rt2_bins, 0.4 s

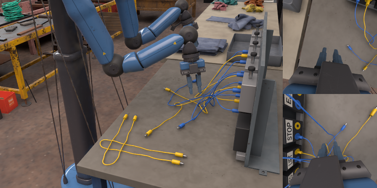R 524 -78 145, 21 -18 -96, -91 -38 -13, 24. L 409 441 172, 38 3 -93, 8 -100 0, 24. Base. Camera 732 -1136 681, -35 82 -46, 93 37 -4

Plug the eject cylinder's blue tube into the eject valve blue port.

0 106 87 92 135 147 42 189 128 128 128 128 128 128 190 128 128 128
